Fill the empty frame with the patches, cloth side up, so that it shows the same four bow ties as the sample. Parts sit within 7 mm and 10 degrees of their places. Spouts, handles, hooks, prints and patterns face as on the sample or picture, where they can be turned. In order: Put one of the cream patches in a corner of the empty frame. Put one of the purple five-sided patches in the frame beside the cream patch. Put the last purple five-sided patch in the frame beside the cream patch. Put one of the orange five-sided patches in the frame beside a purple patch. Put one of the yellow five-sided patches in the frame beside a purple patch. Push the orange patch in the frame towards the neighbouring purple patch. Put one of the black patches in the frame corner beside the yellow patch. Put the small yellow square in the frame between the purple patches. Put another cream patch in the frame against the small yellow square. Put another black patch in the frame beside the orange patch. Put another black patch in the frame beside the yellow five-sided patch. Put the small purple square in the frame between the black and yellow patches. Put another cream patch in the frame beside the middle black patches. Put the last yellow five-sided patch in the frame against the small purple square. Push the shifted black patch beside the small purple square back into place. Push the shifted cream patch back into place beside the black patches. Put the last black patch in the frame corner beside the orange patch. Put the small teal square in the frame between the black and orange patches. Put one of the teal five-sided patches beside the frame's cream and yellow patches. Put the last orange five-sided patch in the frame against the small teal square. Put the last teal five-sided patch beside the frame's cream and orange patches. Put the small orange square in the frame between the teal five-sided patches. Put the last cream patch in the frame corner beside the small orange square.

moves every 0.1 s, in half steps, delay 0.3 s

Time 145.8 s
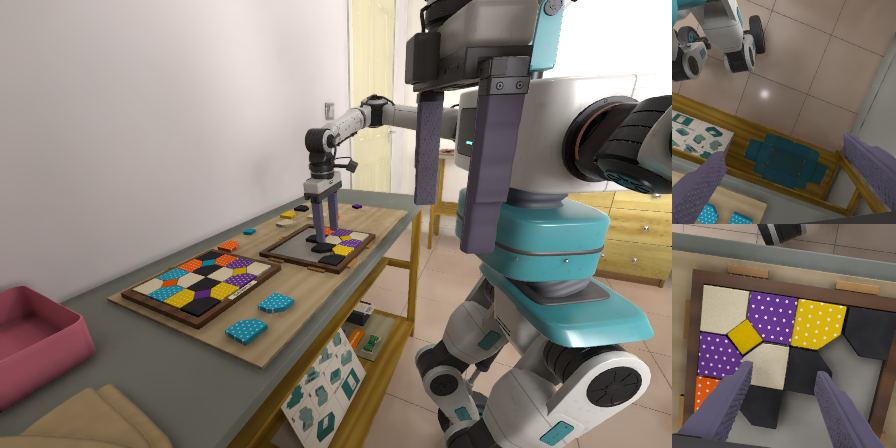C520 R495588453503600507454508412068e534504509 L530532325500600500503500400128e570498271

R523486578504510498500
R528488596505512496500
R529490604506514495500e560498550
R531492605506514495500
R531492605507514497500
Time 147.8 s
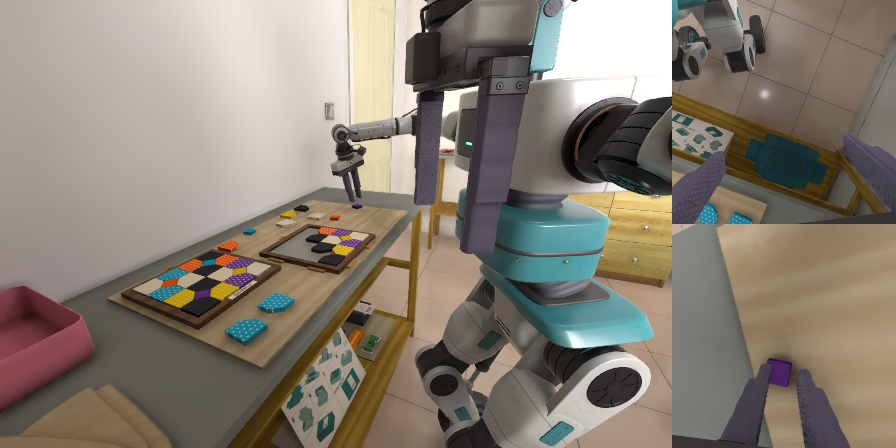C520 R522588548521596516424526440029e582516538 L530532325500600500503500400128e570498271

hold
R498502499
R498510499500498500500
R498518499500496500500
R498524499500496500500
R497528500
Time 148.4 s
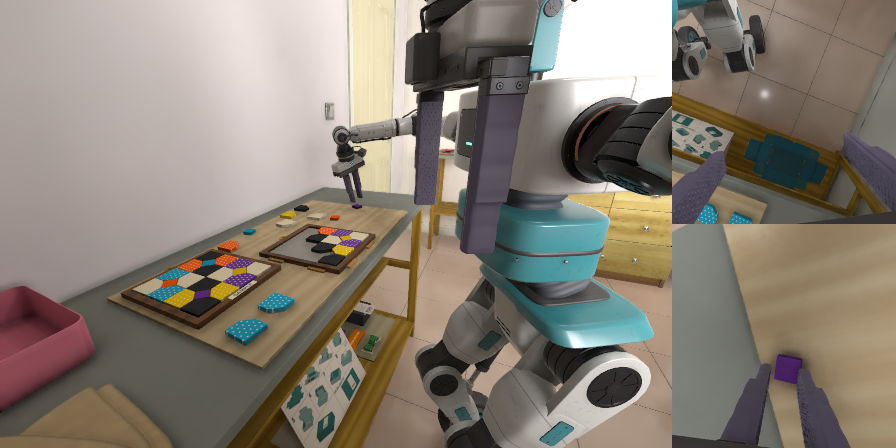C520 R522589550521596517424527441029e583516538 L530532325500600500503500400128e570498271

R500526500
R500520500e498496499
R500512500e500496497
R500510500e500498497
hold
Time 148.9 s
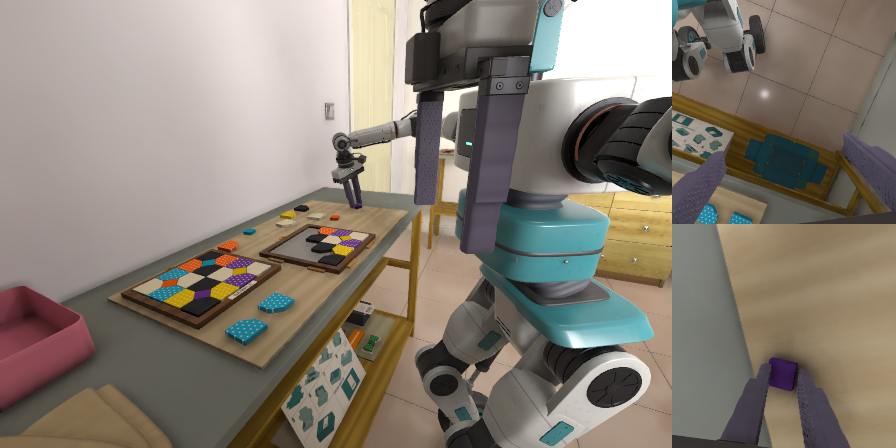C520 R522595549521596517425527439030e581516538 L530532325500600500503500400128e570498271

R500510500499498502479
hold
hold
hold
hold
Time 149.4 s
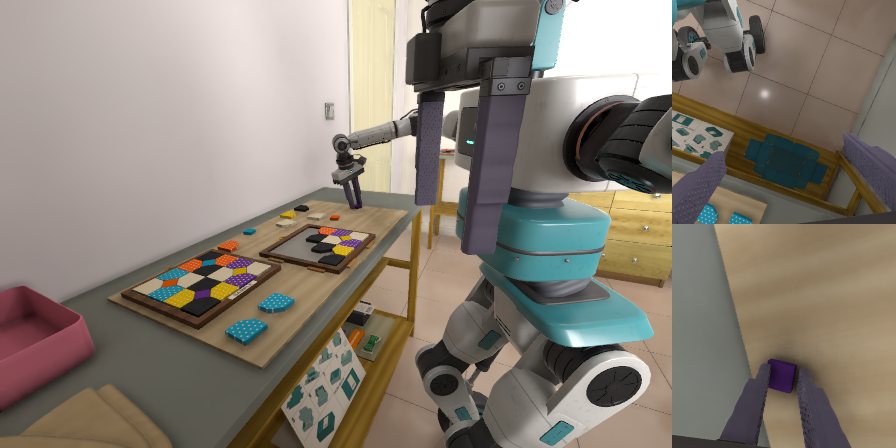C520 R522595549521596518426528439029e581516538 L530532325500600500503500400128e570498271

R498516499497500500500
R500510500497500500495
R500498500
R497476493
R492450480499502502500
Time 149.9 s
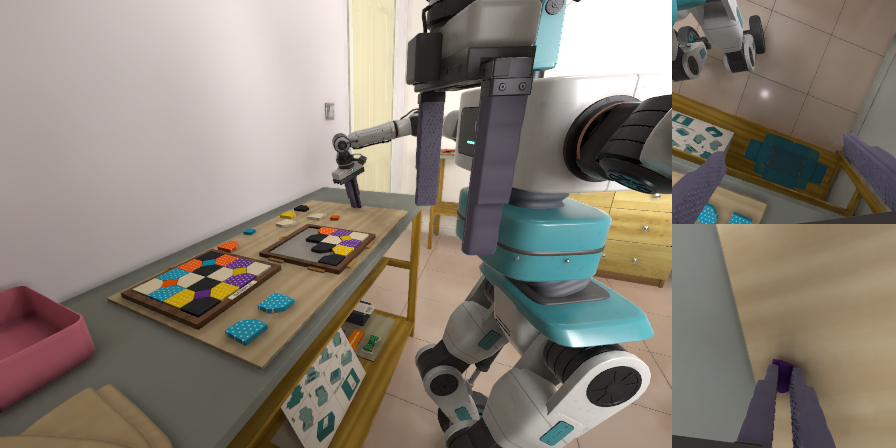C520 R522595549522596518426528439014e581516538 L530532324500600500503500400128e570498271

R488444457501504498500
R482454436502506497500
R477472418502508497500e456478489
R474488405502510497500e447472485
R472496402501510496500
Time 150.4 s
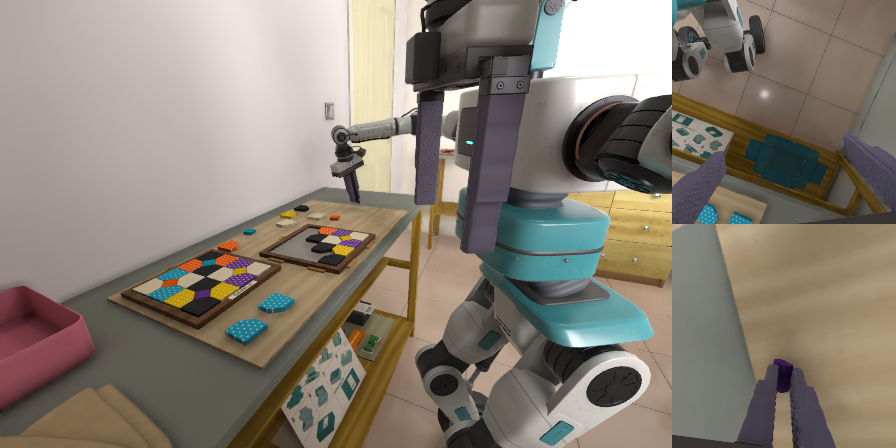C520 R520585543521596517424527440014e579514538 L530532325500600500503500400128e570498271

R471500399500510497500
R470502398500510497500
R471502399501510498500
R471500399501510498500e431480459
R472500397500510497500
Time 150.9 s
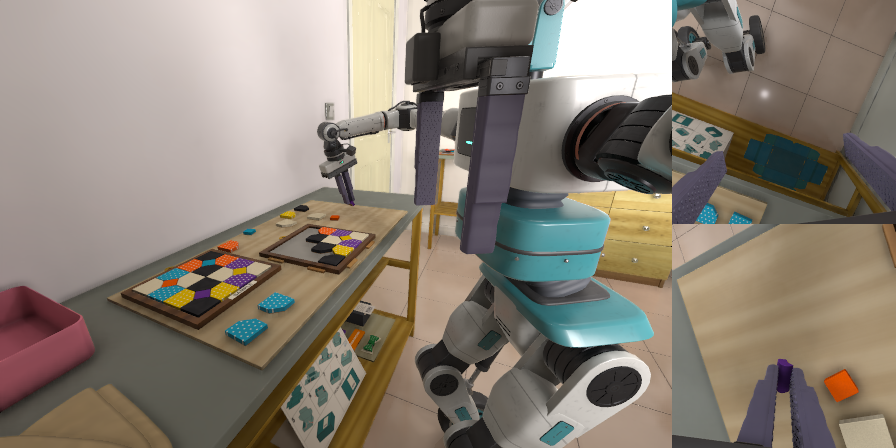C520 R512583514527595517420532449014e562508532 L530532325500600500503500400128e570498271

R471500399500510497500
R471500399500510497500
R470500398501510496500
R470500398502510497500
R470502400501510498500e442496427
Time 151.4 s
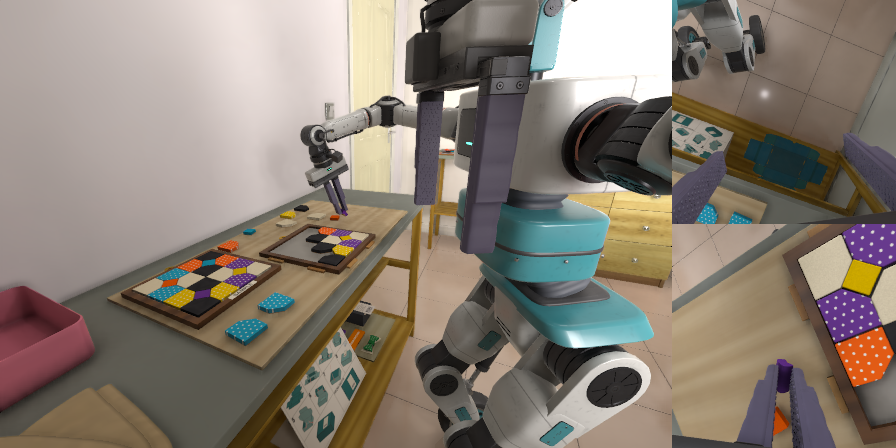C520 R505583489530594516417535456014e543505518 L530532325500600500503500400128e570498271

R472502402500510497500
R471500399500510497500
R471500399501510498500
R472502404501510498500
R475508411501508498500
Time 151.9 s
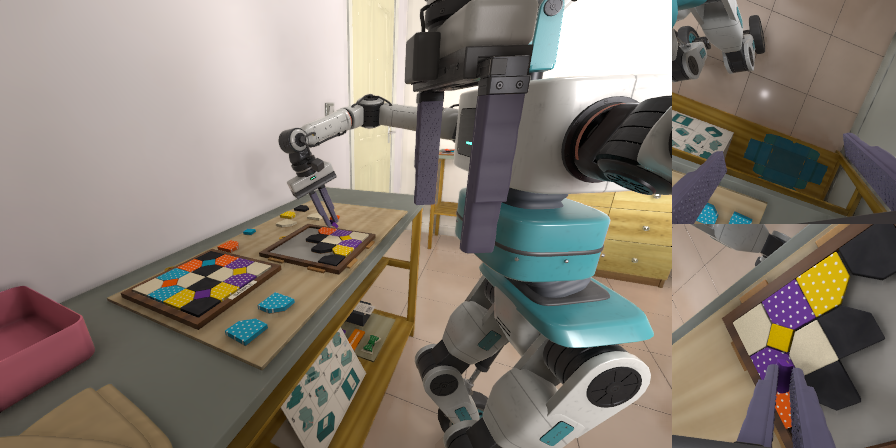C520 R496583461536592515415539465014e526505497 L530532325500600500503500400128e570498271

R479518429500506500500
R486526451500506500500
R492522473
R497512490
hold
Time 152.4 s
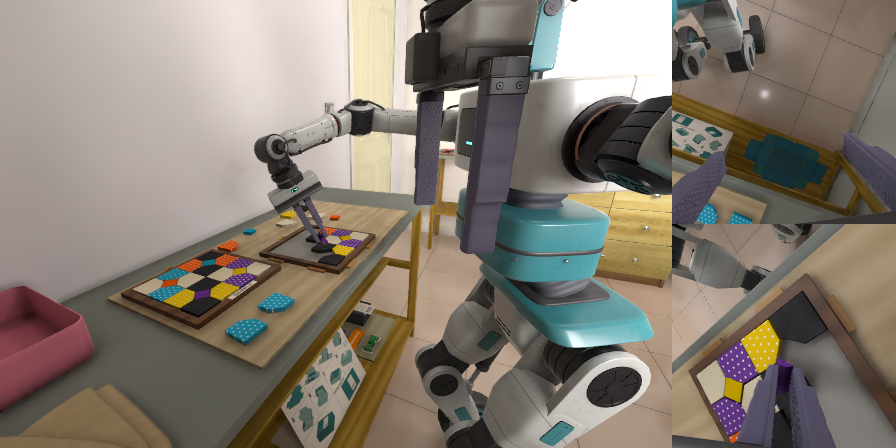C520 R490585437539591513413541473014e519510476 L530532325500600500503500400128e570498271

hold
hold
R499498504498500499500
R498500506
R498514503
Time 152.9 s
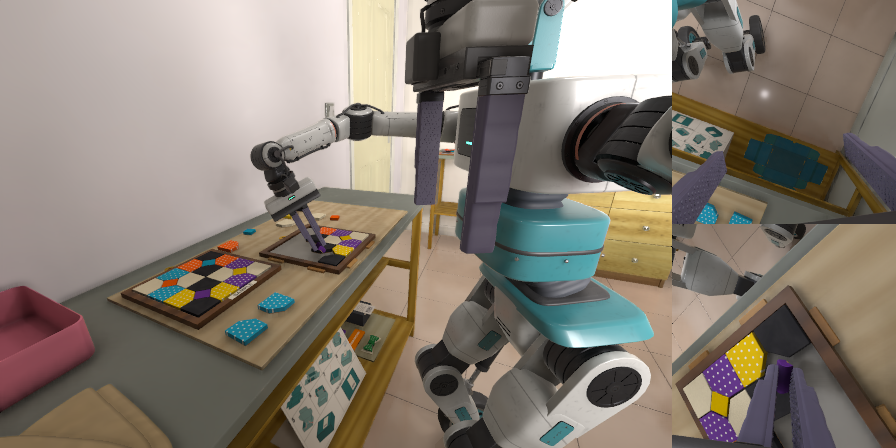C520 R489588435539591512413541473014e518511475 L530532325500600500503500400128e570498271

R497528500
R496528499
R494518498499500502513
R494508498
hold
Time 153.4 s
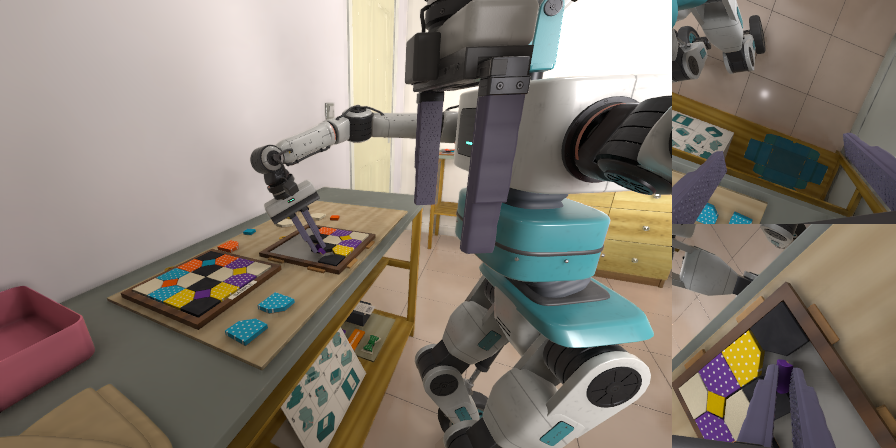C520 R489591436540591512413541473014e518514475 L530532325500600500503500400128e570498271

R500502500
R500500500500500500512
R498494499498500506500
R496490499497500515500
R493488500492500529500e515458555
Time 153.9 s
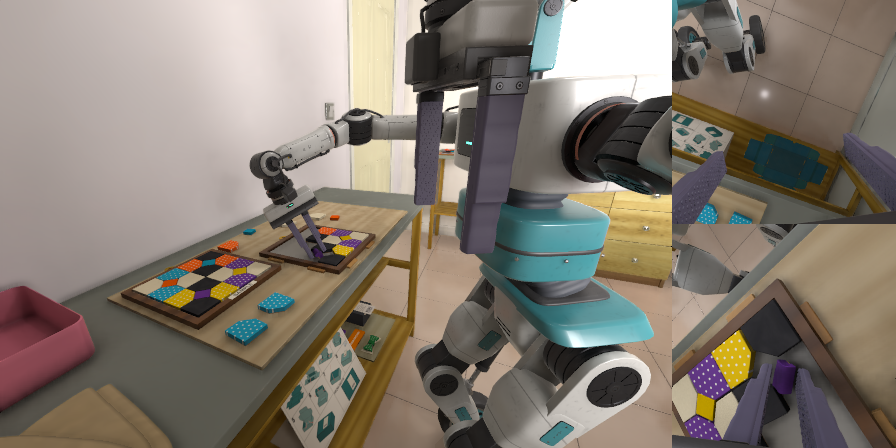C520 R488593436539591511413541473037e518514474 L530532325500600500503500400128e570498271

R491488499487500540500e524458576
R494490498486500544500e533464582
R495492497486500541500
R498494496490500525500
R500498500497500508500
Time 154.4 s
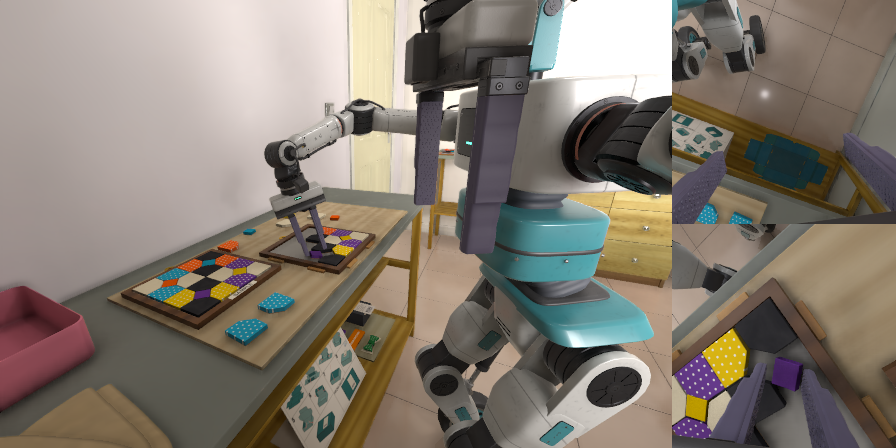C520 R486590435515599505406516471039e523505490 L530532325500600500503500400128e570498271

R500502500
hold
hold
hold
R501500498
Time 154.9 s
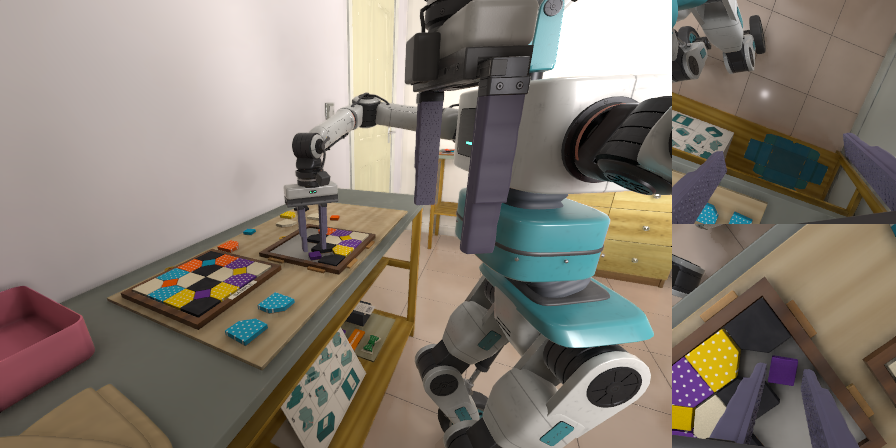C520 R486590435500600500404500470039e526504496 L530532325500600500503500400128e570498271

hold
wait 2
R483496496497502510500
R465494490495504521500
R466504493495502521500
R475518494495502514500
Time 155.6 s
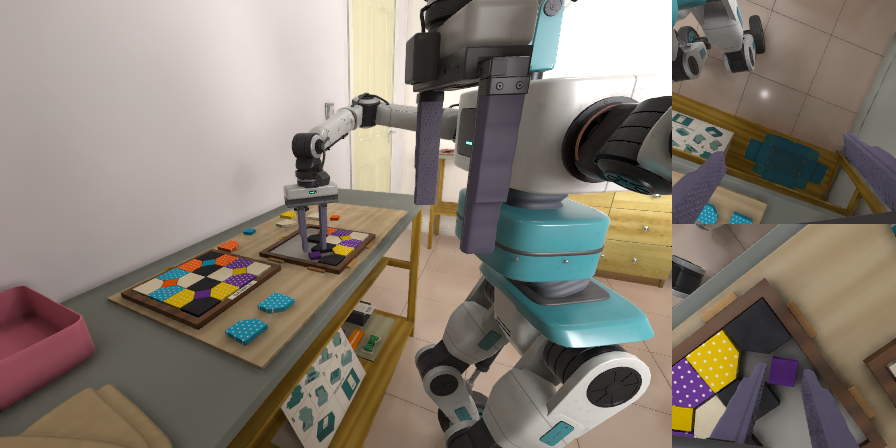C520 R484589434497600499404497471039e526503496 L530532325500600500503500400128e570498271

R487520498
R496514499499500502500
R504506498500496503500
R508504499500494500500
R512504501
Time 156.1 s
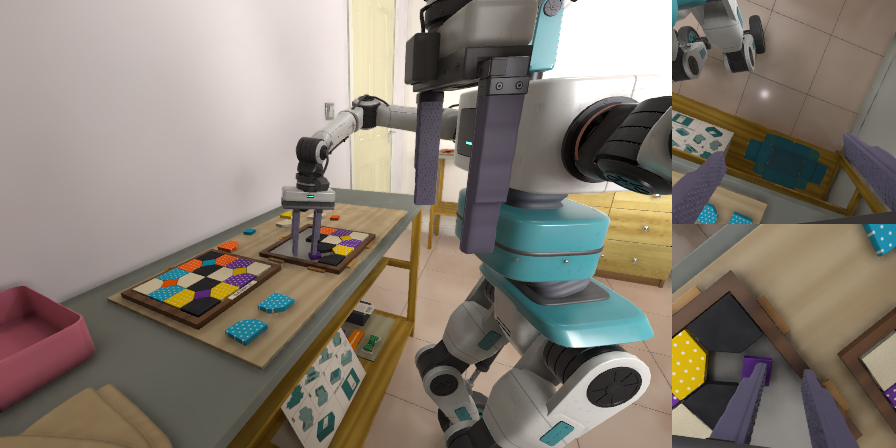C520 R479592433486599496405486473039e527505497 L530532325500600500503500400128e570498271

R513504502500498500500
R515504503
R514504505
R515504506
R518504506
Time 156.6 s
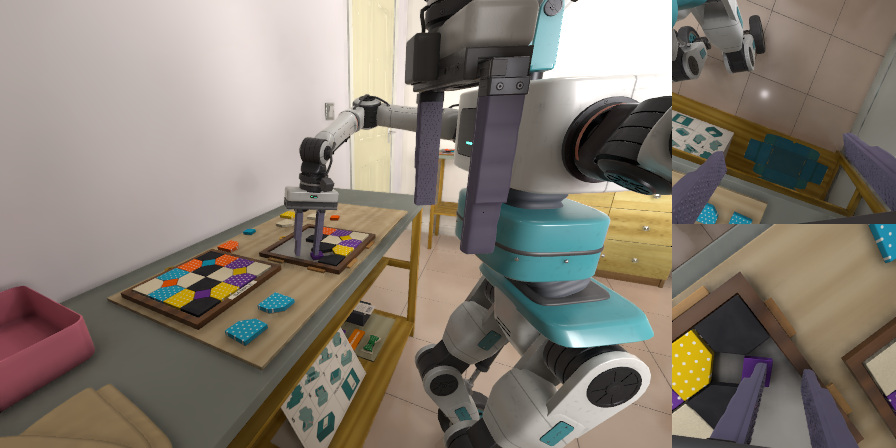C520 R481592433485599495406485470039e527504498 L530532325500600500503500400128e570498271

R520504507
R520504507
R515504506
R514504505
R509504504
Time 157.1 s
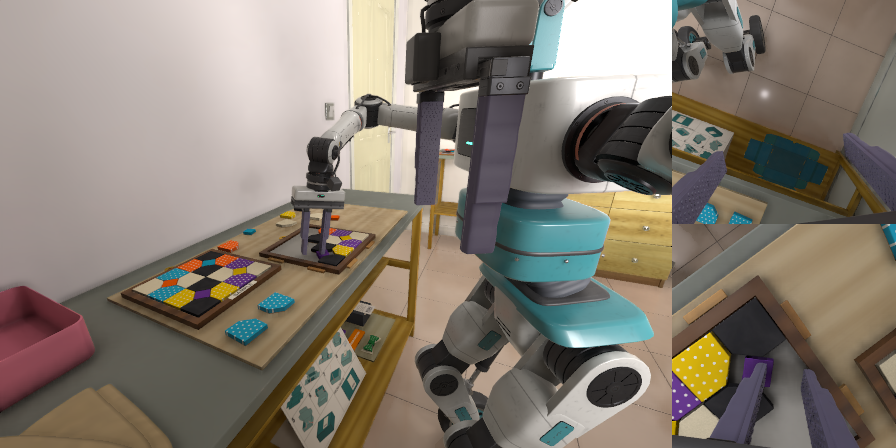C520 R485592434485599495406485470039e529504501 L530532325500600500503500400128e570498271

R508502503
hold
R502498501
R503490500500500497500
R506482502502500494500
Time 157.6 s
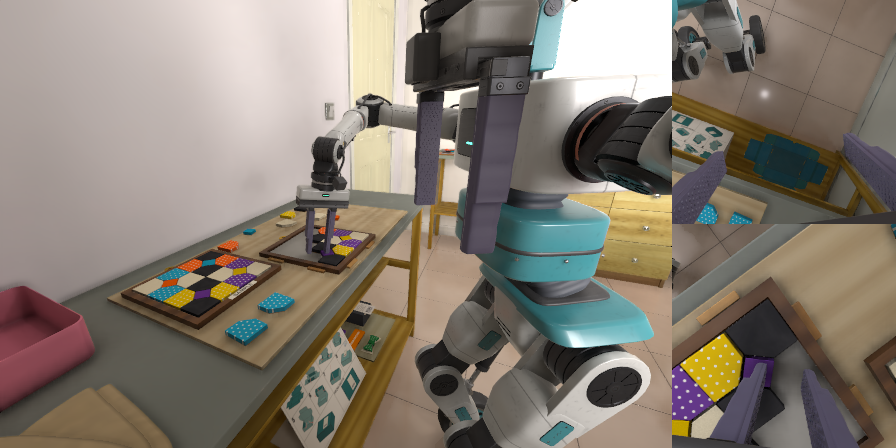C520 R488592435486599495406485470039e530504503 L530532325500600500503500400128e570498271

R515480506504500491500
R524484507503500490500
R518492506502500494500
hold
R500500500501500498500
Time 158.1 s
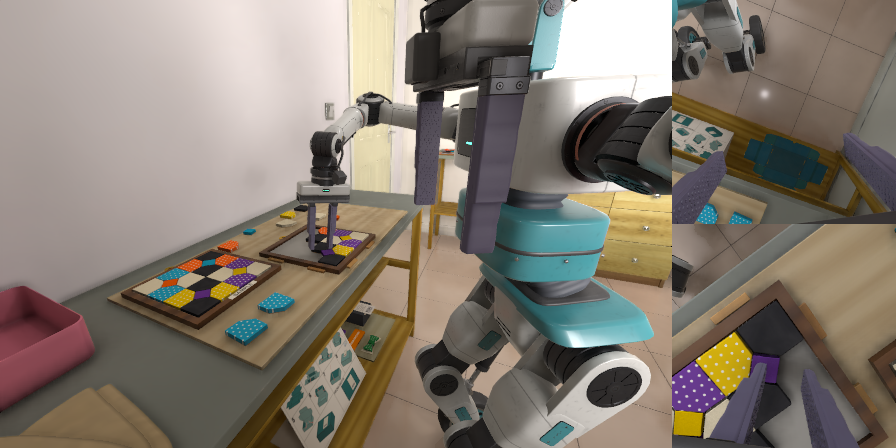C520 R492588437492600497405492470039e531502503 L530532325500600500503500400128e570498271

hold
hold
R499494512500510500507
R496488527499522502500e514488518
R494486550499540502500e524486529
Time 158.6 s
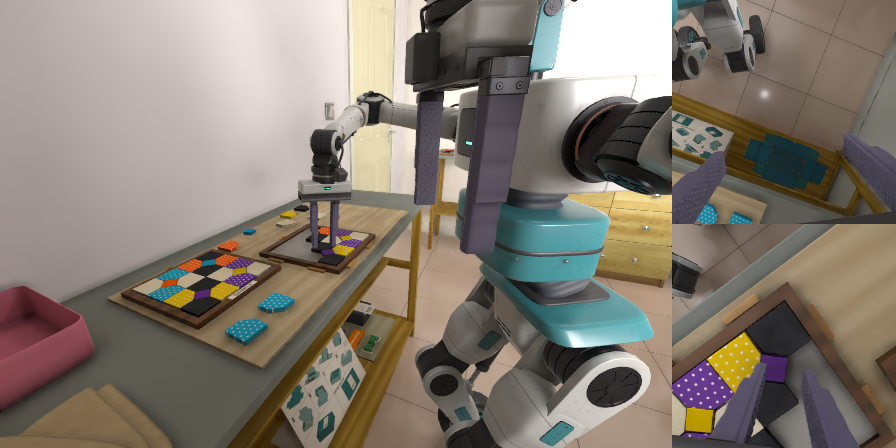C520 R492588437493600498405493470039e530502503 L530532325500600500503500400128e570498271

R490486569499554502500
R488488582500566503500
R488490590500572503500
R488492592500574503500
R487492594503576502500
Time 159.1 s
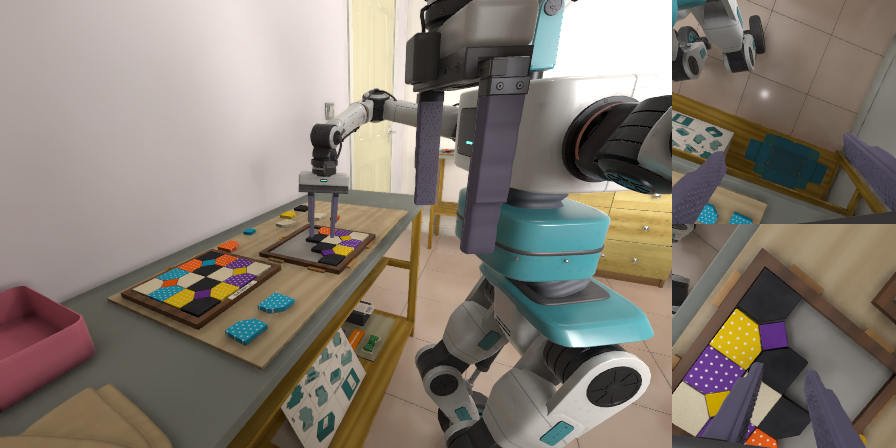C520 R490585452491600500401491511046e538500511 L530532325500600500503500400128e570498271

R489496595503576502500e530498526
R488498592503576502500e527496521
R488500592503576502500
R488502592503574502500
R487506594504574501500
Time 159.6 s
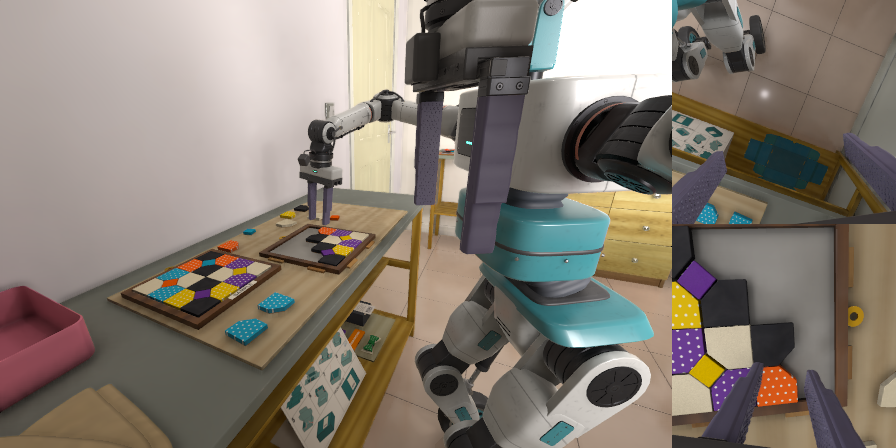C520 R487583477492599508433489573046e547500521 L530532325500600500503500400128e570498271

R487508594504576501500
R488510592504576501500
R490512591503574500500
R489512585503568500500e495502497
R490514576506560499500
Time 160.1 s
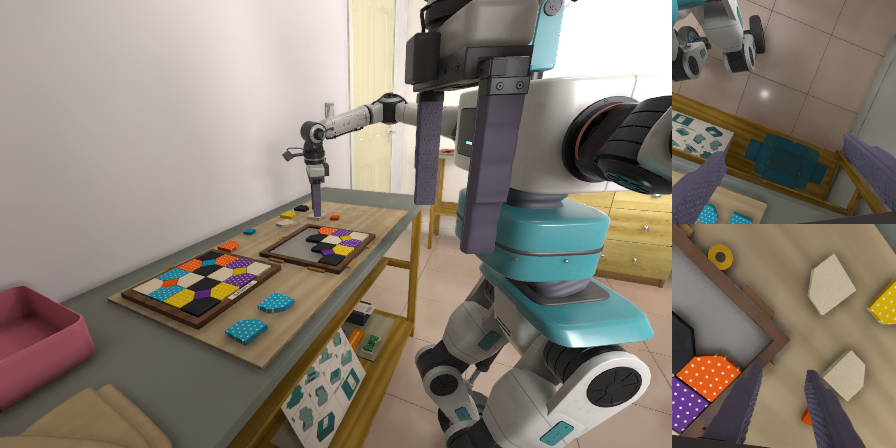C520 R483585505501599514506486599046e551503524 L530532325500600500503500400128e570498271

R492514556504544501500
R496514534503528500500
R497508518
R499502504500502500500
hold
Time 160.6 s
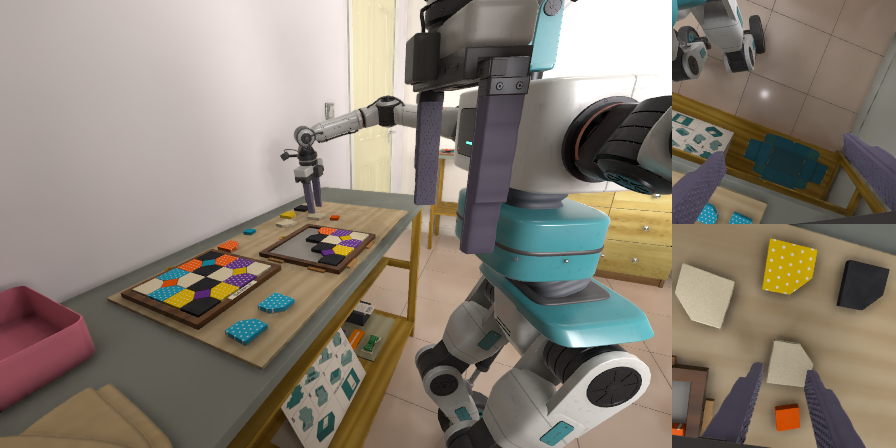C520 R481588521508599514546484587046e548505523 L530532325500600500503500400128e570498271

hold
R498508499502500501500
R498516496502498501500
R498524496
R498526499
